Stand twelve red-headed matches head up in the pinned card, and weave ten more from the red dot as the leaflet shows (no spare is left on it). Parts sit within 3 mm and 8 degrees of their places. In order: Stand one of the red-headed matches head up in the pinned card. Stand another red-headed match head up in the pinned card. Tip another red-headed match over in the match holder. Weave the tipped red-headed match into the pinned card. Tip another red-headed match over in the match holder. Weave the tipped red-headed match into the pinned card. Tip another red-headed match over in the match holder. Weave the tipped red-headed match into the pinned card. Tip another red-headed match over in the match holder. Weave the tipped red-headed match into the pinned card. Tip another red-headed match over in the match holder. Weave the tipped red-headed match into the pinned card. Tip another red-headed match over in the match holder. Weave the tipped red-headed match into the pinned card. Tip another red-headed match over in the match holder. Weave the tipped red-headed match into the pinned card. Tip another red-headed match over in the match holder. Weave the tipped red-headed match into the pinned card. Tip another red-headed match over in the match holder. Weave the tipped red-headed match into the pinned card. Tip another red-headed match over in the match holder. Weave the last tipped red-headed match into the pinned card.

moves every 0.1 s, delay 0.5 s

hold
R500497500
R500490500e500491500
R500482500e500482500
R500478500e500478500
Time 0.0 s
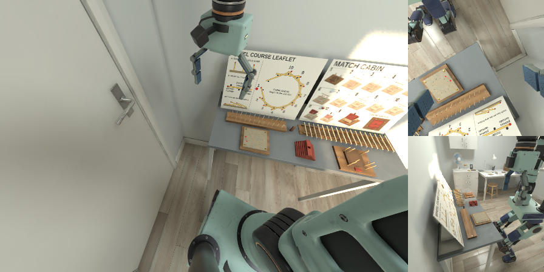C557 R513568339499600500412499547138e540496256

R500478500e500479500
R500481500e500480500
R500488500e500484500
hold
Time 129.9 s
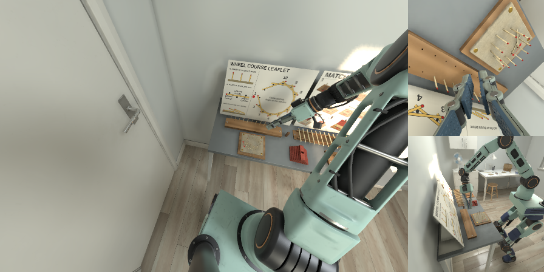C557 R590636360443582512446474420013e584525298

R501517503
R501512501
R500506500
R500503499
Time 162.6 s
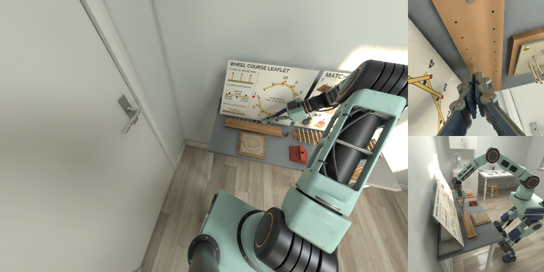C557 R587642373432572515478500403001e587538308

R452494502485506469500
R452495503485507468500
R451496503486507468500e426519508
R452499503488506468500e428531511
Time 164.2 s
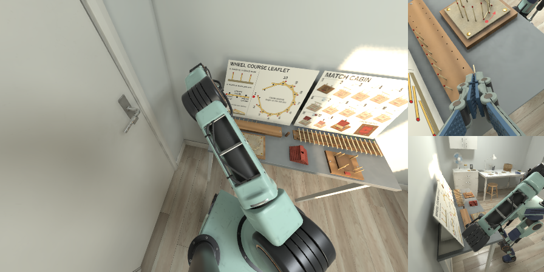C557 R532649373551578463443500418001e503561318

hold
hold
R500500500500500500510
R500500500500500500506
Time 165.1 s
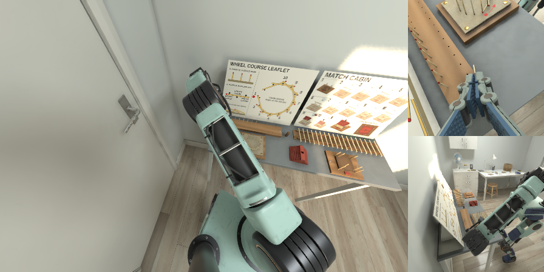C557 R532651373551578464442500418002e503562318

hold
R500497499
R499491498
R499490499
R499494499
hold
R500500500
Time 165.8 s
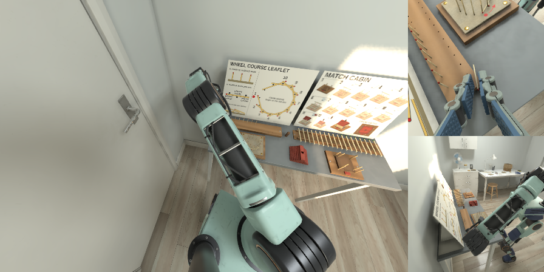C557 R532651373551578464442500418012e503562318

hold
R500499500503503500540
R500497499507508500540
R500495498513514500540
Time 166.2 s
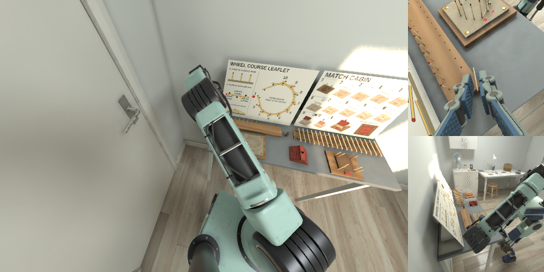C557 R531648373551578464443500418012e503559317

R501494497519522501500e495472485
R502493497523528502500
R502494497524532503500
R503496497523534504500
R504497497521535505500
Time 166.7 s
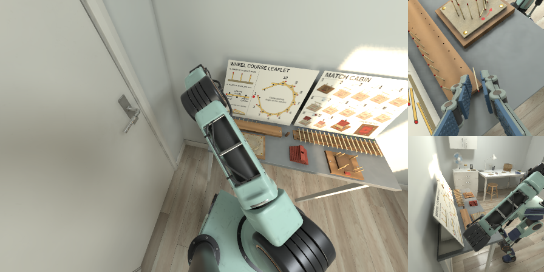C557 R531647372548580465436506423031e502555315

R505500498519536507500e504478487
R505502498517538508500
R503504498514535509500
R502506499512533509500
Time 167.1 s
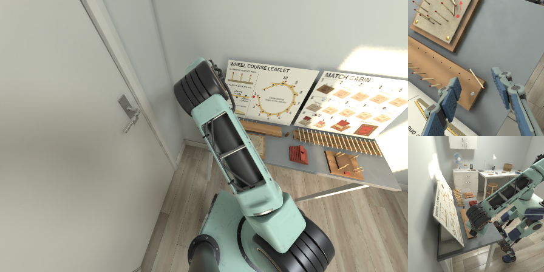C557 R532645371533592477410523464054e502541307

R501508499509527508500
R500510499506519506500
R500511499503510503500
R500510500501504501500
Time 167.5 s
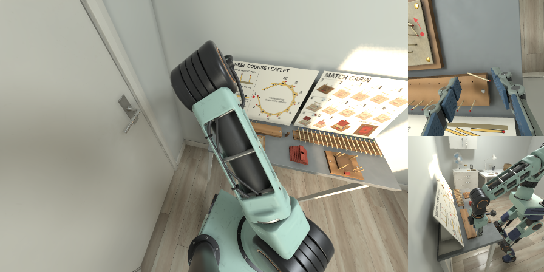C557 R534645370513599490404515524054e505532303

R500508500
R500505500
hold
R500501500
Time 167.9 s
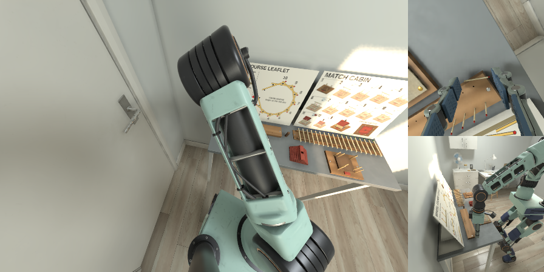C557 R534649370501600500418501558054e507530302

hold
hold
hold
R499500500500500500488
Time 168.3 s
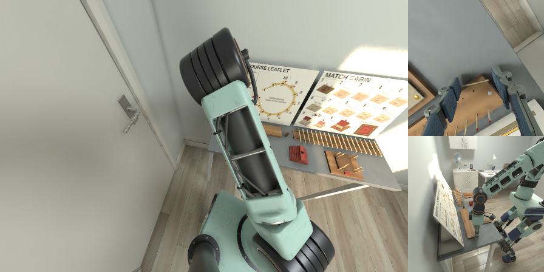C557 R534652370500600500419500559054e508531303

hold
R500500500
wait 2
R500500500500500500495
hold
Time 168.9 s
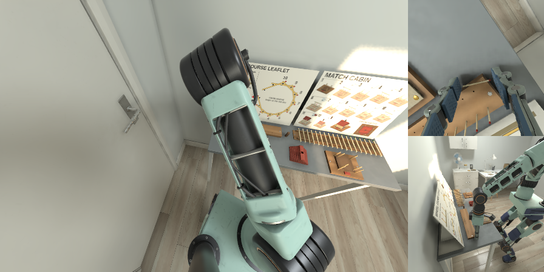C557 R534652370500600500419500559050e507531303

hold
R500491500500499500500e498497496
R500481499500497500500e500491492
R502469497500489500500e506482487
R508462494500479500500e512476483
R520473482499470500500e520474483
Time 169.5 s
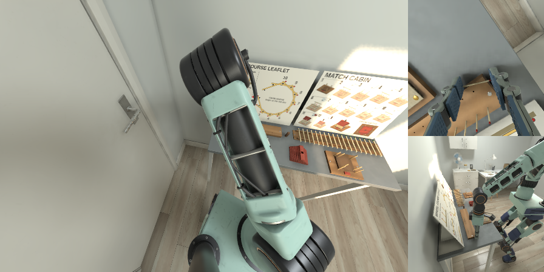C557 R534652370500600500419500559046e508531303

R532488470499464500500e528474485
R537497466499460501500e532475486
R539499465499457500500
R539501464499457500500
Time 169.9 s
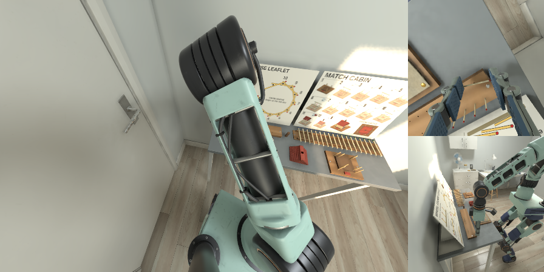C557 R536640369500600501410500544046e510523298

R538501465499460500500
R536500467499464499500
R532500471499471499500
R525502476499479500500
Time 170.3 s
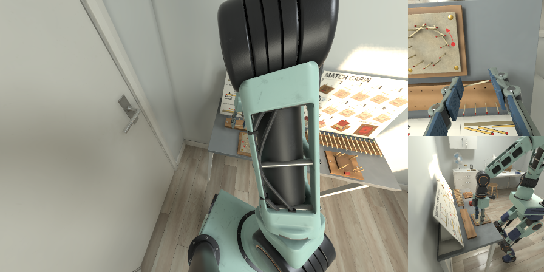C557 R549637357499600501400499493046e520515292

R519504481499487500500e509497496
R511506488500494499500
R504507494
R502505498
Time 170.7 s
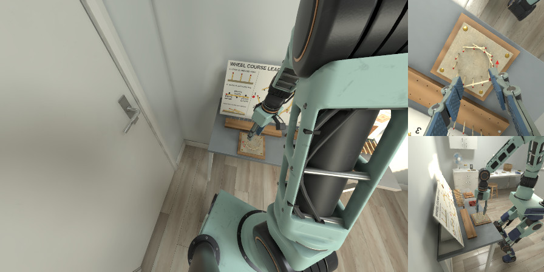C557 R567637340500600501423500436046e537505284

R500504499499500500500
hold
hold
hold
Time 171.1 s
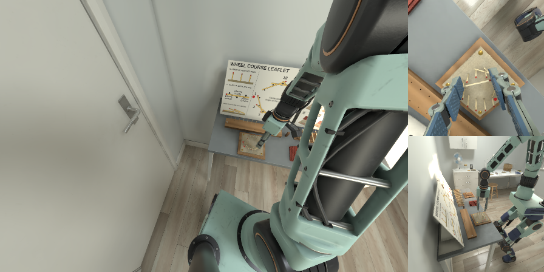C557 R573639335500600501432500427046e540505283

R501501500
R501503500
R500506500
R500508500
